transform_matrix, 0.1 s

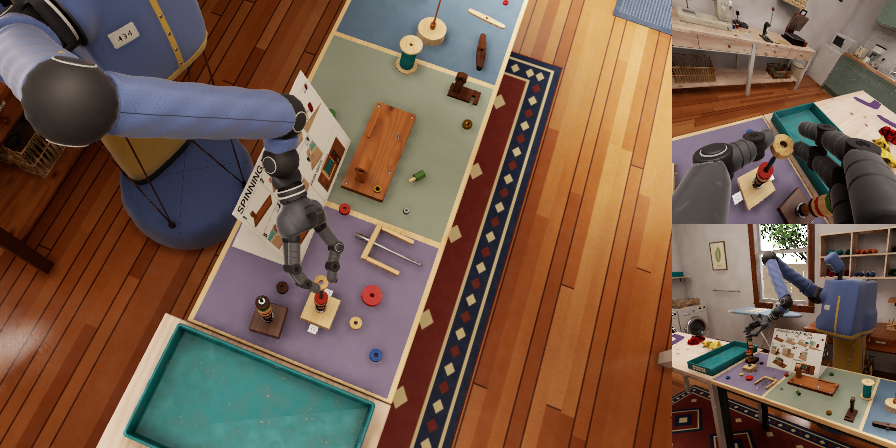R 862 -196 281, 75 -42 -51, -32 -91 27, 26, tips 0 -23 178, 15 28 178, -15 23 181. Base. Camera 1058 -457 1430, -20 30 -93, 78 62 3
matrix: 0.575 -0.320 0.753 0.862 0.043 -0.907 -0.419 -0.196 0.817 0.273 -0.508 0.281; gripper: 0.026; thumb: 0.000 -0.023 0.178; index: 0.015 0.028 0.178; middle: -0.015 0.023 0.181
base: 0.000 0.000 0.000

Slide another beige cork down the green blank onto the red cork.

matrix: 0.575 -0.321 0.752 0.864 0.043 -0.907 -0.419 -0.198 0.817 0.273 -0.508 0.275; gripper: 0.011; thumb: 0.000 -0.017 0.177; index: 0.015 0.027 0.178; middle: -0.015 0.012 0.177
base: 0.000 0.000 -0.001
